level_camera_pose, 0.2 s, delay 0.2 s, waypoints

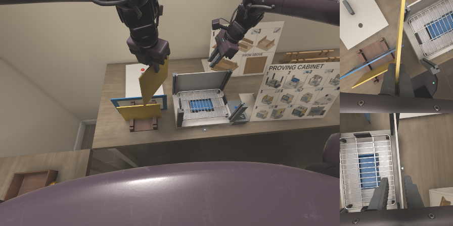R 187 426 505, -35 94 3, -9 -6 99, 25. L -52 343 376, 8 97 22, 89 2 -45, 3. Base. Head -6 60. Camera 688, 0 87 49, 100 0 0
R547607376465594503491494599025 L487586344508597522589502455003 B500500500 E500500

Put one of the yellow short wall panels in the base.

R547607376465594502490494599025 L493585350503596526598502481000 B500501500
